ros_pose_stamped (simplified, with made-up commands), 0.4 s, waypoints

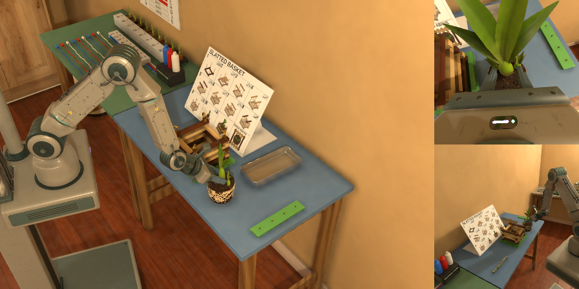R 594 -141 104, 73 8 -68, 11 -99 0, 43. Base. Camera 245 -1259 1298, 22 71 -66, 95 -31 -2
pose: {position: {x: 0.5940, y: -0.1408, z: 0.1040}, orientation: {x: -0.916, y: -0.050, z: -0.397, w: 0.021}}
gripper: {position: 0.0435}
base: {forward: 0.0000, left: 0.0000, turn_left: 0.000}

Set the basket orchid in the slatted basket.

pose: {position: {x: 0.5936, y: -0.1413, z: 0.1044}, orientation: {x: -0.916, y: -0.050, z: -0.397, w: 0.020}}
gripper: {position: 0.0004}
base: {forward: 0.0001, left: 0.0000, turn_left: 0.000}
